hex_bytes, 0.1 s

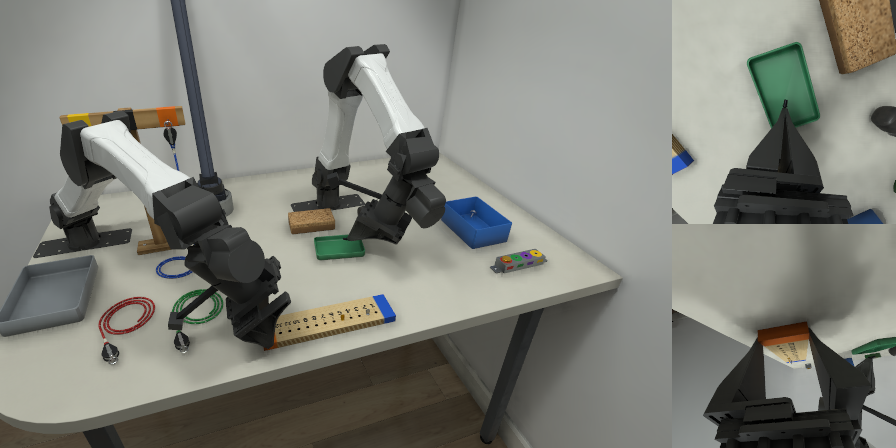R -122 518 488, 56 81 16, -29 0 96, 59. L 37 492 742, -35 93 12, 36 2 93, 1. Camera 536, 0 53 85, 100 0 0

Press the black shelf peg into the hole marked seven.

7FD8097FF7E980080B5768177D77D982775F871FFF
